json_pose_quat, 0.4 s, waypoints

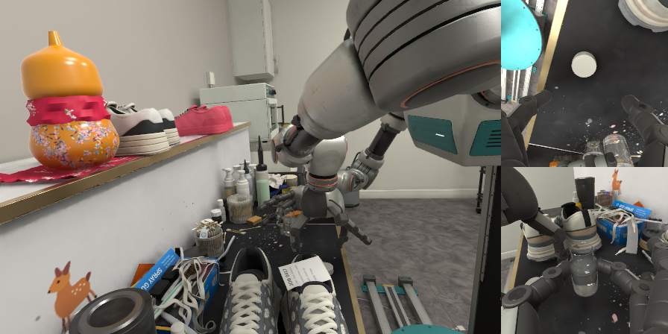R 480 138 89, 35 92 -17, 94 -35 0, 24, tips 0 -22 144, 23 78 145, 0 19 146, -23 77 145. L 411 196 53, 5 -13 -99, 95 32 1, 84, tips 0 55 145, 23 -103 129, 0 -47 147, -23 -98 133. Camera 428 777 373, 21 -95 -22, -98 -20 -8
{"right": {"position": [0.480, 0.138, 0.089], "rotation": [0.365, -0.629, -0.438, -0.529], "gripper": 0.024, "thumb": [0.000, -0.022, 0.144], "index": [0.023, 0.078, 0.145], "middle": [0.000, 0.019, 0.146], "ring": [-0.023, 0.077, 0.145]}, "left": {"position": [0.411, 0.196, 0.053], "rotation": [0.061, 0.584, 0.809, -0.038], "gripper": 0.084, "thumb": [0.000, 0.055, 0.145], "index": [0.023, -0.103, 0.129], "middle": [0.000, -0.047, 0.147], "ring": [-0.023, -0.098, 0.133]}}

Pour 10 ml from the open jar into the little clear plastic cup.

{"right": {"position": [0.485, 0.068, 0.097], "rotation": [0.402, -0.599, -0.476, -0.503], "gripper": 0.010, "thumb": [0.000, 0.008, 0.128], "middle": [0.000, -0.026, 0.117], "ring": [-0.023, 0.078, 0.145]}, "left": {"position": [0.436, 0.153, 0.060], "rotation": [0.142, 0.563, 0.809, -0.090], "gripper": 0.062, "thumb": [0.000, 0.042, 0.145], "index": [0.023, -0.102, 0.130], "middle": [0.000, -0.036, 0.147], "ring": [-0.023, -0.102, 0.129]}}
